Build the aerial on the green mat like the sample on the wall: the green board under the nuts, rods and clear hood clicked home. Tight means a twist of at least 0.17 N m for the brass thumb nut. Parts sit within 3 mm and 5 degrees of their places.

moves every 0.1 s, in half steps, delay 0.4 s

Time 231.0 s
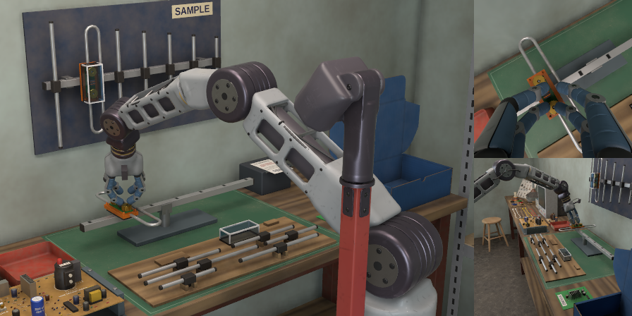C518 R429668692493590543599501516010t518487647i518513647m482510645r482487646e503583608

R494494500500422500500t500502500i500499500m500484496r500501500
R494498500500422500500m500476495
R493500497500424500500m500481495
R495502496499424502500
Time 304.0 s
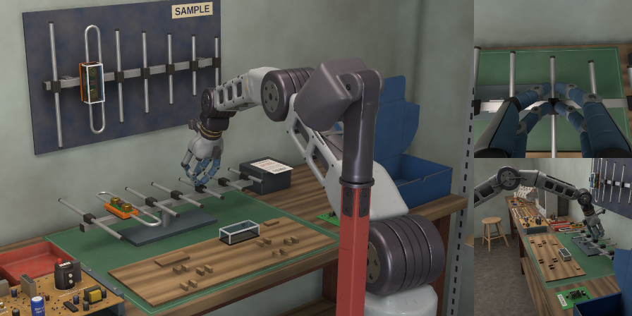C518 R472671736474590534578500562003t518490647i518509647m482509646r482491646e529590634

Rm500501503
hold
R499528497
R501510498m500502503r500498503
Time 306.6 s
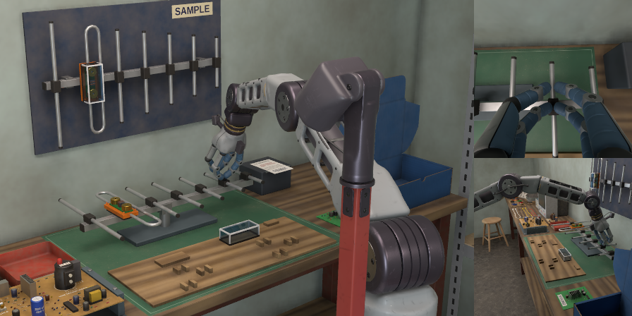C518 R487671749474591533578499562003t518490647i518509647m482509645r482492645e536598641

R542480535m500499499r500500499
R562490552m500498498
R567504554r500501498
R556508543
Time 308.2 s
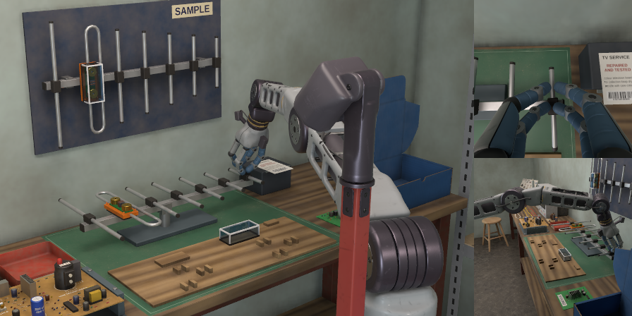C518 R503671761474590534578499563003t518490647i518509647m482507644r482488647e544613649

R500478483500490500500t500493500i500507500m500515504r500496499
R500476468500476500500t500490500i500510500m500517501r500490500
R498482444498460499500t500489500i500511500m500509498r500487500
R499486425497446501500t500489500i500512500m500507497r500486500
R498492416498440499500t500489500i500512500m500507498r500487500
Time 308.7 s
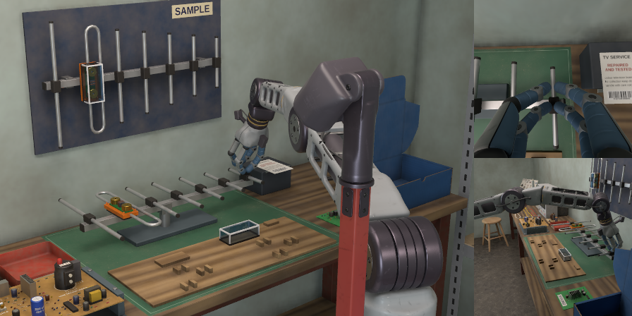C518 R503670760473591532577500563005t518489647i518510647m482511648r482491647e544611649

R496498415498438499500t500489500i500512500m500509499r500488500
R494500414498438499500t500489500i500512500m500510500r500488500
R494504414496438499500m500508500
R494506414496438499500
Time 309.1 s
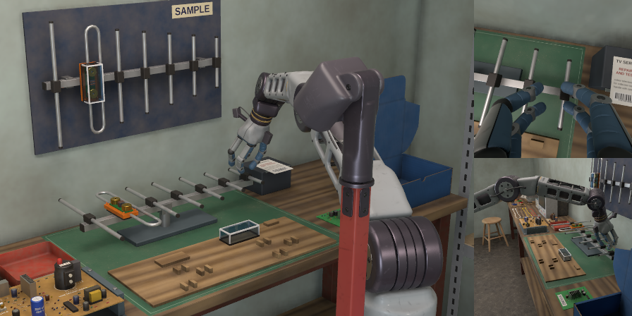C518 R503666748465591523555500583034t518475647i518524647m482526647r482476646e547594642

R494508414497438497500
R496512415499438497500
R494520414499438497500
R496526415498440499500
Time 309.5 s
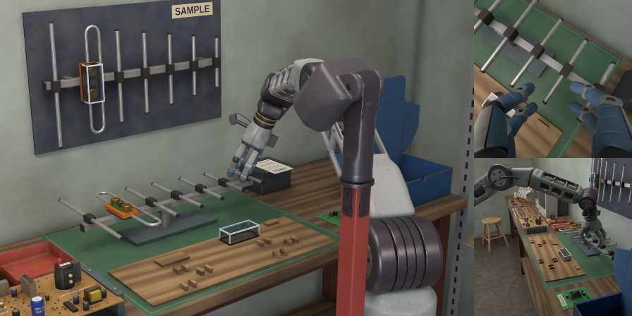C518 R502666733460591508521500598057t518463647i518536647m482536647r482464646e549586639

R495538417498440499500
R496550421499444497500
R497558437499454497500
R499558459499472497500
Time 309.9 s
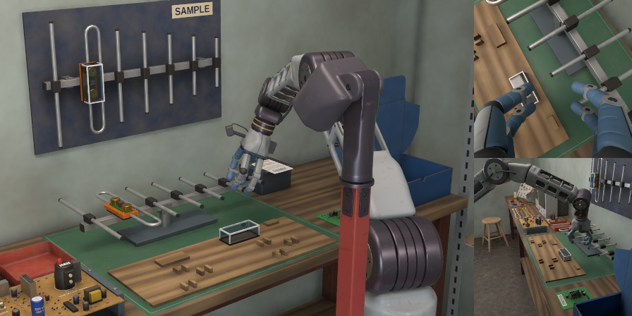C518 R501669715462592491478501598060t518462647i518538647m482538647r482462646e548581634

R499544480500486500500
R498522493500496500500
hold
hold
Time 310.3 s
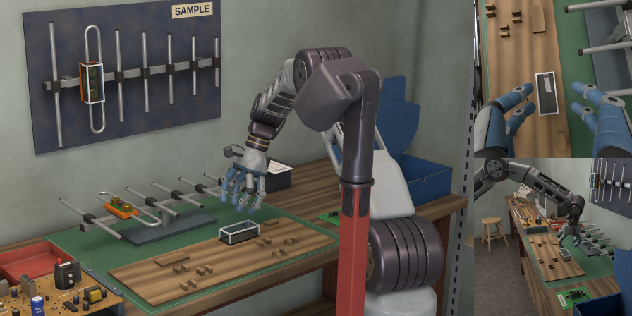C518 R500680698470593476441502581060t518462647i518538647m482538647r482462646e544580633

hold
hold
R506512500502502501500
R510526502504502501500
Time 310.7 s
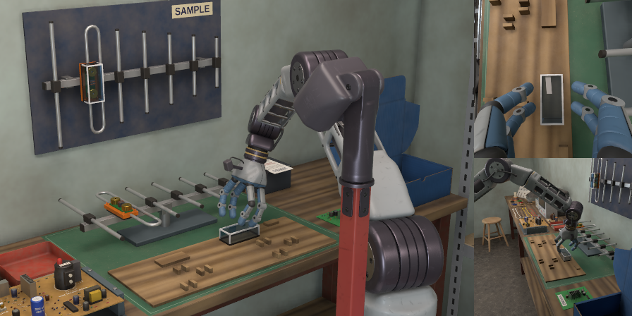C518 R500684696471593475439502579060t518462647i518538647m482538647r482462646e543580633

R510532502
R504532501
R500530500
R498528499
R498516499
hold
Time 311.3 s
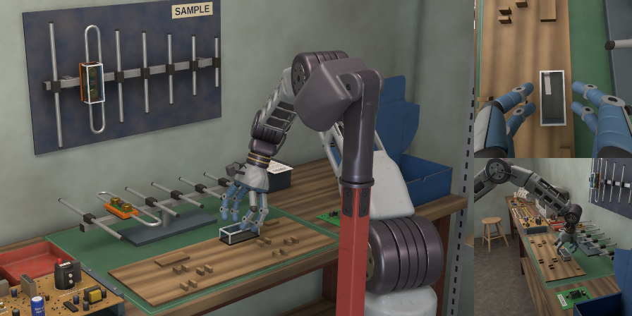C518 R501688696471593477439500579060t518462647i518538647m482538647r482462646e544581634

hold
Rt500504500i500496500m500496500r500503500
Rt500507500i500493500m500493500r500507500
Rt500510500i500490500m500490500r500510500
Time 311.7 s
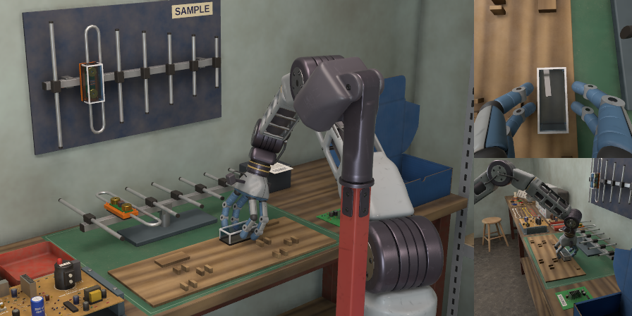C518 R501693696471593477439500579060t518462647i518538647m482538647r482462646e544584635

Rt500506500i500495500m500495500r500505500
Rt500505500i500495500m500495500r500505500
Rt500505499i500494499m500494499r500505499
Rt500511497i500484496m500485496r500515496
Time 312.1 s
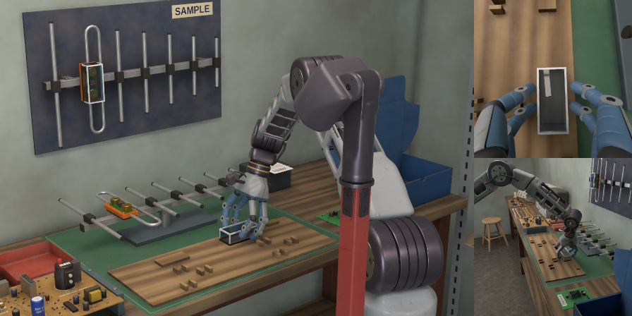C518 R501693696471593477439500579047t518469647i518532647m482532647r482468647e544584635

Rt500517494i500475491m500476492r500523492
R500492500t500517494
R500478500t500516495i500477493m500478493r500521494
R500470500t500515495
R500470500
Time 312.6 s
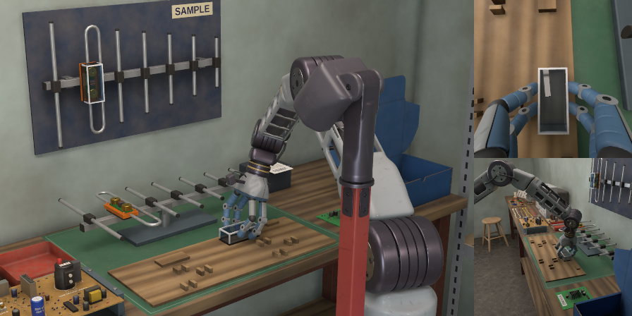C518 R501693696471593477439500579040t518473647i518528647m482528647r482472646e544584635

R500478500
Ri500478493m500479493
hold
Rr500520494
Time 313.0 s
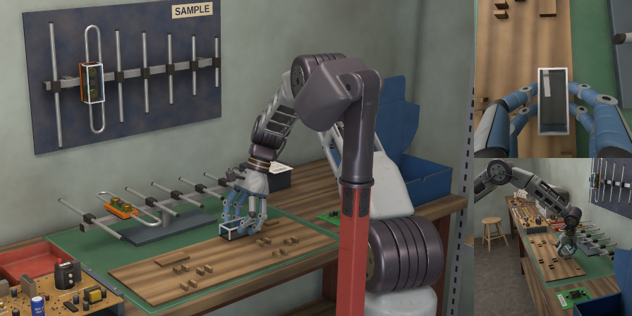C518 R501689696471593477439500579038t518473646i518528646m482527646r482473646e544581634

hold
R500494500500502500500
R494466500500506500500
R481434499500512500500
R456412498500524500500
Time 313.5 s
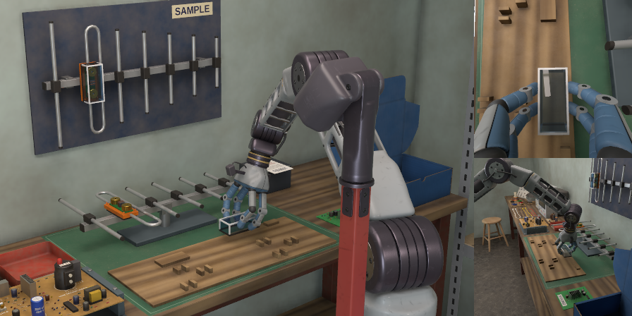C518 R501687696471593477439500579038t518473646i518528646m482527646r482473646e544581633

R433410496500538500500
R412420494500550500500
R401434494500558500500
R395450494500560500500
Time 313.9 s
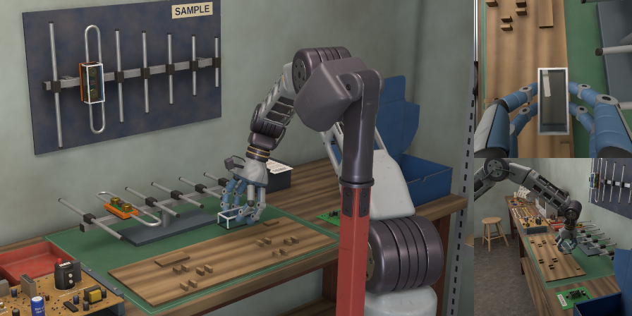C518 R499679696469593479444500583038t518473646i518528646m482527646r482473646e544575629

R393460493502562501500
R393470493502562501500
R394476491501562503500
R393486493499562502500
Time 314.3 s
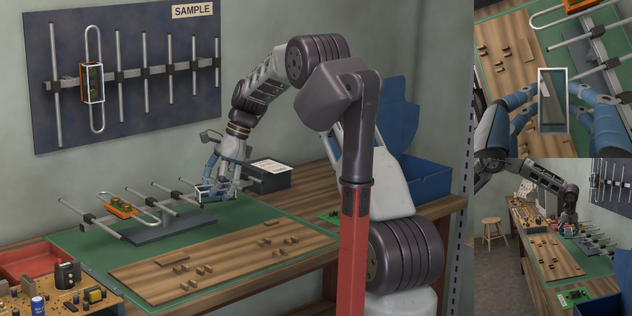C518 R483665696465593489471501596038t518473646i518528646m482527646r482473646e540570623

R393492493500562500500
R393500493500562500500
R394504491502562501500
R396516492502560501500
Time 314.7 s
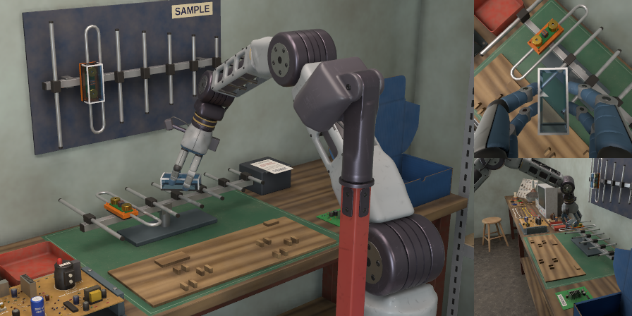C518 R459657695463593507519500598038t518473646i518528646m482527646r482473646e528568614

R404526493502556501500
R430536497500542500500
R458538499500526500500
R483524500502512501500
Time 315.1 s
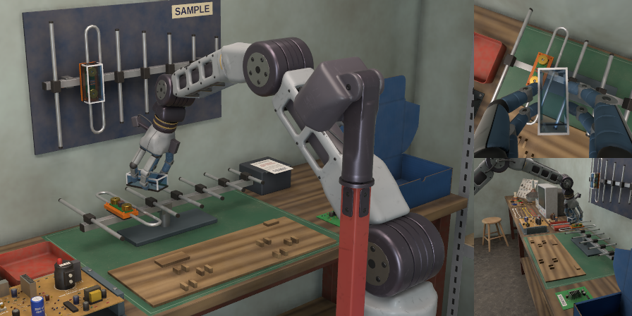C518 R440657694468593520554500584038t518473646i518528646m482527646r482473646e518572612

R494510500
hold
R500502500499500502500
hold
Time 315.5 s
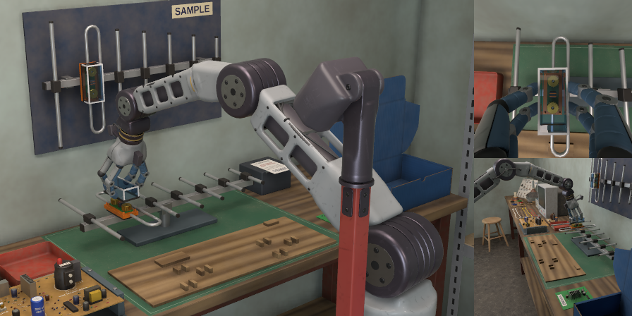C518 R426664693476593528576500565038t518473646i518528646m482527646r482473646e507582612

hold
hold
R502508501
R506518502498498499500
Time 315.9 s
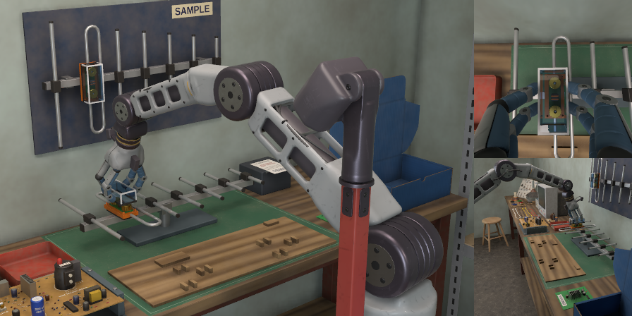C518 R425665693476592530577500564038t518473646i518528646m482527646r482473646e506583612

R506524502
R502522501
R500520500
R500516500
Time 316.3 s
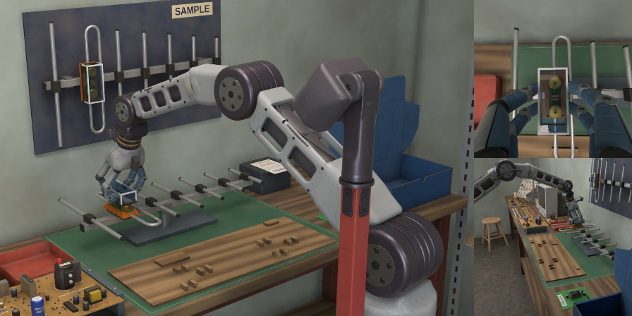C518 R425667693475593529577500564038t518473646i518528646m482527646r482473646e506583612

R500510500
hold
hold
R499512502
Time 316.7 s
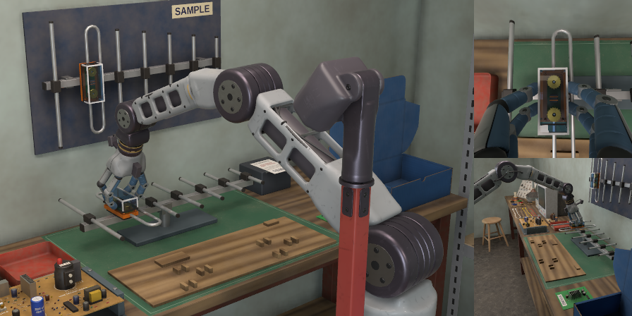C518 R426671693475593529577501564038t518473646i518528646m482527646r482473646e506584613

R499522502
R497532501
R497538503t500516495i500476492m500477493r500522493
R497540503t500517495m500476493r500523493
Ri500475492
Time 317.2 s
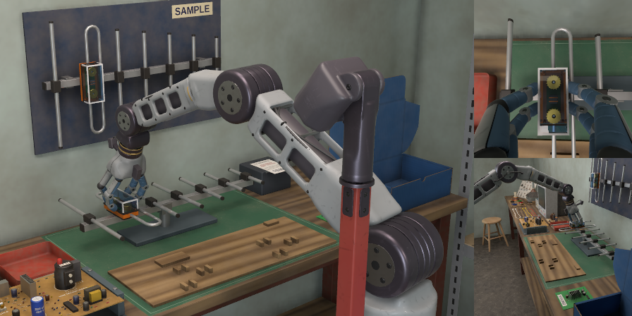C518 R425671694475592529577501564038t518473646i518528646m482527646r482473646e506585613

hold
hold
R499524502
R500512500
R500502500
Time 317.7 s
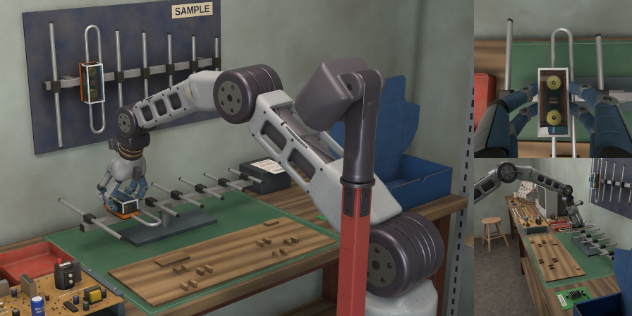C518 R425672694475592529577501564038t519474646i518528646m482528645r482474645e506585613

R501494498
R501492498
hold
hold
Rt500508498i500487497m500487497r500512497
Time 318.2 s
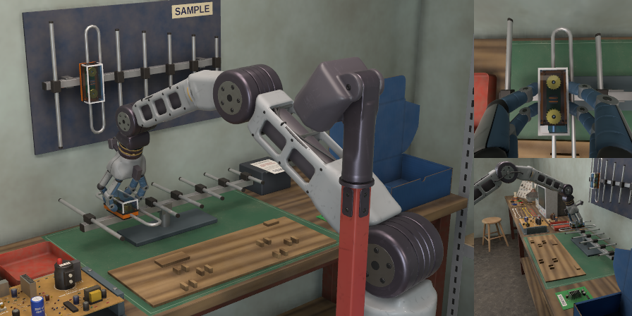C518 R426671694475593529577501564038t519474646i518528646m482528646r482473646e506585613

Rt500499500i500499500m500499500r500501500
Ri500501500m500501500r500499500
hold
Rt500500499r500500499
Rt500499500i500500499m500500499r500499500
Rt500495500i500504500m500504500r500495500
